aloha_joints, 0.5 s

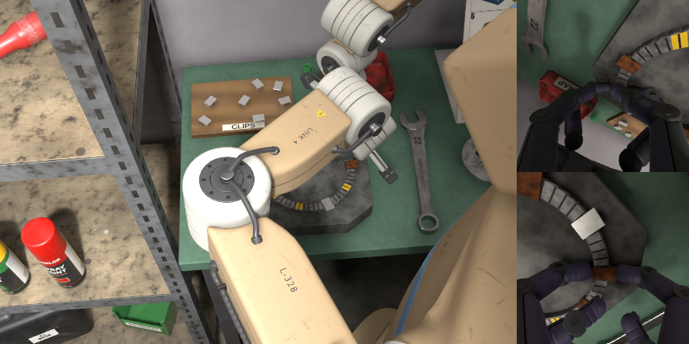R joints 106 15 -116 102 -66 9 -85, 376 -155 32, 0 0 -100, -14 -99 0, 21, tips 0 -19 128, 0 19 129. L joints 93 -16 -95 87 -62 -22 86, 346 -158 75, 29 -44 -85, 28 89 -36, 14, tips 0 16 146, 0 -15 147. Torso joints 491. Base. Camera 44 373 896, 40 -39 -83, -76 -65 -6
[1.615, -0.280, -1.651, 1.526, -1.085, -0.376, 1.503, 0.11, 0.000, 0.016, 0.146, 0.000, -0.015, 0.147, 1.849, 0.256, -2.021, 1.784, -1.150, 0.155, -1.492, 0.17, 0.000, -0.019, 0.128, 0.000, 0.019, 0.129, 0.491, 0.000, 0.000, 0.000]

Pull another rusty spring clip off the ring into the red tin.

[1.615, -0.280, -1.651, 1.525, -1.085, -0.375, 1.503, 0.11, 0.000, 0.016, 0.147, 0.000, -0.015, 0.147, 1.845, 0.254, -2.024, 1.779, -1.147, 0.153, -1.495, 0.00, 0.000, -0.003, 0.122, 0.000, -0.006, 0.117, 0.491, 0.000, 0.000, 0.000]
